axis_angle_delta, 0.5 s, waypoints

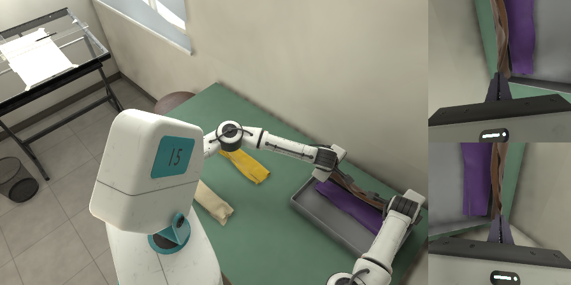R 794 -180 117, 59 7 -80, 77 23 59, 3. L 720 73 117, 56 17 -81, -78 -23 -58, 3. Base. Camera 92 -300 1025, 24 61 -76, 89 -44 -7

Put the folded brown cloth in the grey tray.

right position: -1.6 -0.5 -5.1; rotation: -0.52 0.84 -0.12 3.5; gripper: 0.3
left position: -1.7 -0.5 -5.1; rotation: -0.32 0.95 0.01 2.6; gripper: 0.3
base: 0.0 0.0 0.0
